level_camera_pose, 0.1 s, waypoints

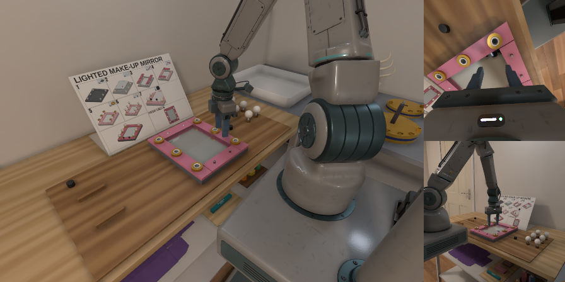R 35 427 656, 0 100 0, 35 0 -94, 50. Base. Camera 534, 0 59 81, 100 0 0
R509607414500600500535500406050 B500500500

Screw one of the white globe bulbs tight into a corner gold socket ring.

R523607436500600500535500406050
